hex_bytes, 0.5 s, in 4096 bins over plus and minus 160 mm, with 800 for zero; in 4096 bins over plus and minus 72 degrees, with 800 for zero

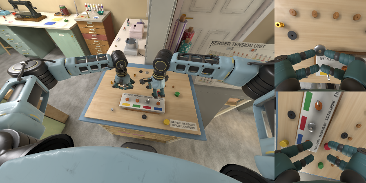R 101 453 303, 0 100 0, -21 0 98, 31, tips 19 -24 110, 19 24 109, -19 23 109, -19 -23 109. L -83 490 358, 0 100 1, 100 0 -10, 17, tips 19 16 109, 19 -17 109, -19 -9 104, -19 8 104. Base. Head 9 56. Camera 560, 0 83 56, 100 0 0

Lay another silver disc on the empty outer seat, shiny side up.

4BFBF19C17FF808456B8C8008008008008008008008008008008008004A48EF7547FF7FFADFFA78008148158007D781C8007D982280082481E800800800800800
